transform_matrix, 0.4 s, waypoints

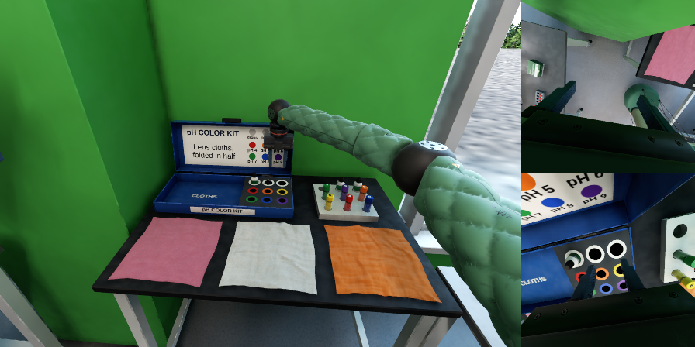R 1021 8 942, 0 0 -100, 0 -100 0, 44. L 582 678 1160, 0 0 -100, 0 -100 0, 110. Base. Camera 154 13 1392, 86 6 -50, 8 -100 0
right matrix: 1.000 0.002 0.003 1.021 0.002 -1.000 -0.001 0.008 0.003 0.001 -1.000 0.942; gripper: 0.044
left matrix: 1.000 0.001 -0.002 0.582 0.001 -1.000 0.001 0.678 -0.002 -0.001 -1.000 1.160; gripper: 0.110
base: 0.000 0.000 0.000

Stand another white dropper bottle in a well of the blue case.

right matrix: 1.000 0.002 0.001 1.023 0.002 -1.000 -0.001 -0.144 0.001 0.001 -1.000 0.942
left matrix: 1.000 0.001 -0.002 0.581 0.001 -1.000 -0.001 0.679 -0.002 0.001 -1.000 1.160
base: 0.000 0.000 -0.001
